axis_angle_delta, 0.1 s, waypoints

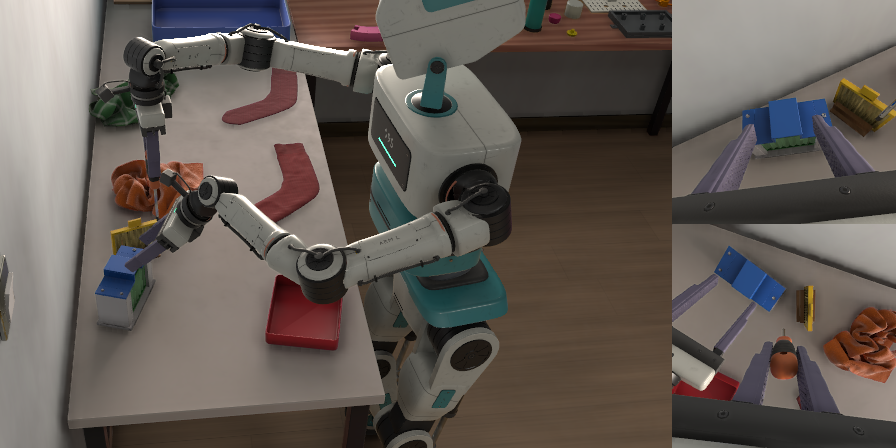R 583 -213 297, 0 0 -100, 1 -100 0, 31. L 635 -101 162, 59 -31 -74, -46 -89 0, 76. Base. Camera 732 1296 1403, -27 -72 -64, -95 30 7

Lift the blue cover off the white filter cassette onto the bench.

right position: 0.0 0.0 0.0; rotation: 0.79 -0.27 -0.55 0.2; gripper: 0.0
left position: 0.5 -0.3 -0.5; rotation: -0.08 -0.04 -1.00 0.8
base: 0.0 0.0 0.0
